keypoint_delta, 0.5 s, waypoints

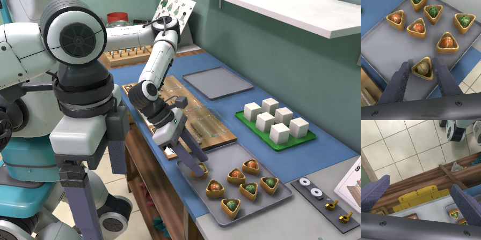R -116 355 323, 0 100 0, 9 0 100, 128. L 52 574 644, 58 80 -15, -25 0 -97, 50. Base. Camera 616, -1 55 84, 100 1 0

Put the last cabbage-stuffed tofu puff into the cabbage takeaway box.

R500500500 L500500500501500506498500494
